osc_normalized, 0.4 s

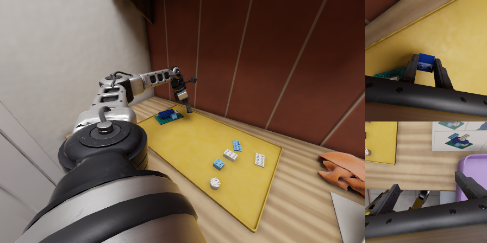R 327 -91 247, 27 22 -94, 64 -77 0, 110. L 412 622 86, 38 -15 -91, -36 -93 0, 30. Base. Head 62 34. Camera 81 79 419, 39 74 -56, 88 -47 0

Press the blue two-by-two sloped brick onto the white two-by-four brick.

[0.000, 0.000, 0.000, 0.000, 0.000, 0.000, -1.00, -0.228, 0.459, -0.027, 0.006, 0.002, 0.583, 1.00, 0.000, 0.000, 0.000, 0.000, 0.000]
